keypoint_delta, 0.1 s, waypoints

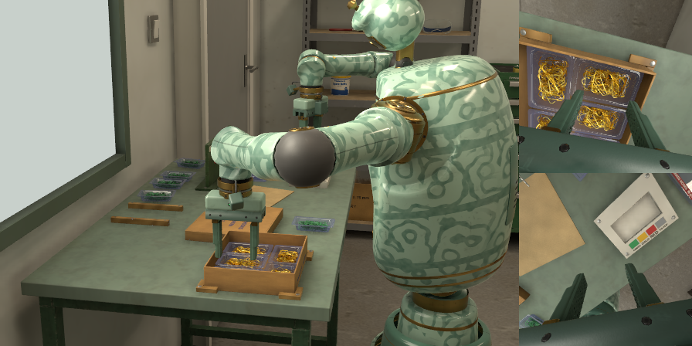R 148 415 1932, 0 100 0, 63 -1 78, 54. L -44 504 1279, 0 100 1, -98 0 18, 60. Base. Camera 1367, 0 26 97, 100 0 0

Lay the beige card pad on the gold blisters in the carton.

R484525500482500521517501480 L490491580500500499500500498 B500500500
